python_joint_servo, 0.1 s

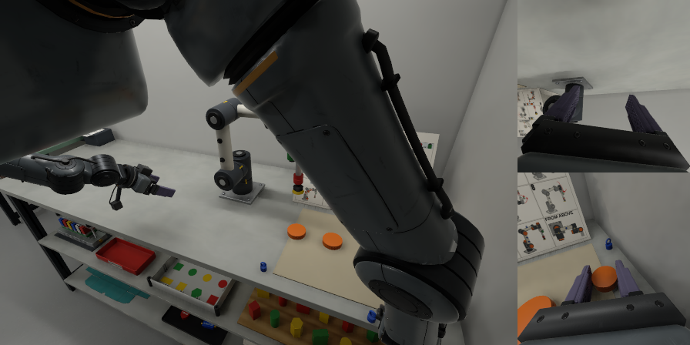R joints 14 37 -78 35 50 1 -91, 484 -521 19, 94 -16 -31, -16 -99 0, 43. L joints -28 47 -35 117 27 -32 22, 348 268 123, 74 -5 -67, 20 97 16, 84. Torso joints 611. Base. Camera -113 -387 585, 74 44 -51, 49 -87 -5
right.servo_j([0.252, 0.652, -1.357, 0.603, 0.875, 0.011, -1.585])
right.gripper.move(0.043)
left.servo_j([-0.487, 0.824, -0.607, 2.040, 0.465, -0.562, 0.380])
left.gripper.move(0.084)
torso.move(0.611)
base.move(0.000, 0.000, 0.000)

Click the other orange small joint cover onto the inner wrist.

right.servo_j([0.304, 0.637, -1.553, 0.545, 0.934, -0.096, -1.454])
right.gripper.move(0.033)
left.servo_j([-0.489, 0.828, -0.605, 2.042, 0.465, -0.561, 0.382])
